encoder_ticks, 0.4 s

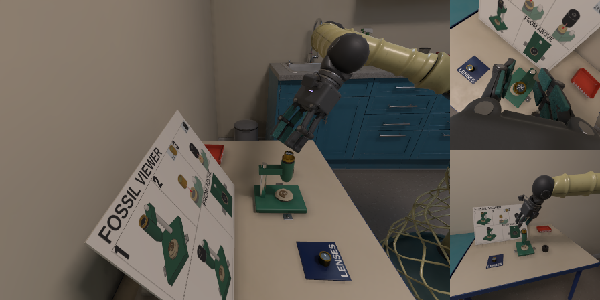R joints 112 36 79 107 -106 -66 -118, 827 -29 209, 60 16 -78, 25 -97 -1, 47. Torso joints 476. Camera 1042 437 456, -11 -87 -49, -99 14 -4
3325,2460,2945,3266,847,1298,709,47,476

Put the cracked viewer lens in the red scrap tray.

3311,2463,2937,3275,826,1307,722,0,474
